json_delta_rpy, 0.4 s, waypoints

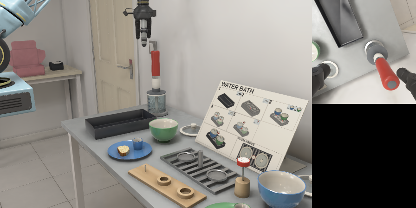R 819 277 424, -1 2 -100, 50 87 1, 120, tips 0 -73 176, 30 120 161, 0 70 178, -30 125 157. Camera -15 -1131 571, 52 81 -29, 84 -54 -2

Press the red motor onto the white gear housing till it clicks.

{"arm": {"position": {"x": 1.0, "y": 0.8, "z": -0.2}, "thumb": {"thumb_x": 0.0, "thumb_y": -0.4, "thumb_z": -0.1}, "index": {"index_x": 0.0, "index_y": 1.8, "index_z": -2.0}, "middle": {"middle_x": 0.0, "middle_y": 0.0, "middle_z": -0.1}, "ring": {"ring_x": 0.0, "ring_y": 0.1, "ring_z": -0.1}}}
